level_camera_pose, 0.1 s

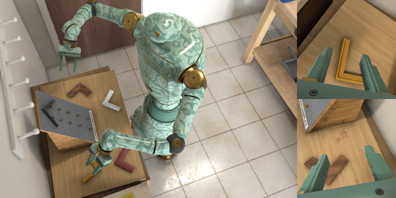R -406 1290 931, -14 70 -70, -94 -32 -13, 60. L -244 1385 427, -49 78 -40, -64 -1 77, 47. Base. Camera 1502, 2 86 50, 100 -2 0
R398822483486570430406468487060 L439846357451578460436499577047 B500500500

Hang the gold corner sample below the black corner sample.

L438847356
